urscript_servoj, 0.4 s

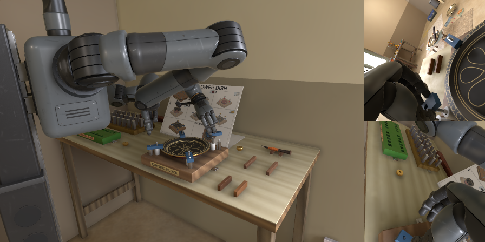R joints 89 45 -105 138 33 -43 68, 328 101 152, 0 0 -100, 37 93 0, 37, tips 17 20 123, 26 73 124, 6 73 125, -13 40 67. L joints 41 34 -39 96 89 -67 -76, 561 -10 124, 27 -30 -91, 43 89 -17, 17, tips 17 -29 123, 25 -65 125, 6 -62 124, -14 -43 56. Torso joints 686. Base. Camera -27 -775 469, 48 82 -29, 85 -52 -4
servoj([1.5469, 0.7881, -1.8286, 2.4055, 0.5730, -0.7589, 1.1841]) # right
rq_move(158) # right
set_thumb([0.017, 0.020, 0.123]) # right
set_index([0.026, 0.073, 0.124]) # right
set_middle([0.006, 0.073, 0.125]) # right
set_ring([-0.013, 0.040, 0.067]) # right
servoj([0.7094, 0.5982, -0.6791, 1.6735, 1.5555, -1.1673, -1.3293]) # left
rq_move(209) # left
set_thumb([0.017, -0.029, 0.123]) # left
set_index([0.025, -0.065, 0.125]) # left
set_middle([0.006, -0.062, 0.124]) # left
set_ring([-0.014, -0.043, 0.056]) # left
set_torso([0.686])
set_base([0.000, 0.000, 0.0000])

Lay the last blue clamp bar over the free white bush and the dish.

servoj([1.5471, 0.7871, -1.8285, 2.4055, 0.5728, -0.7598, 1.1848]) # right
set_middle([0.006, 0.072, 0.124]) # right
servoj([0.7132, 0.5915, -0.7099, 1.6745, 1.5118, -1.1562, -1.3375]) # left
rq_move(248) # left
set_thumb([0.020, -0.043, 0.120]) # left
set_index([0.024, -0.055, 0.122]) # left
set_middle([0.006, -0.058, 0.122]) # left
set_ring([-0.013, -0.043, 0.056]) # left
set_base([0.000, 0.000, 0.0002])
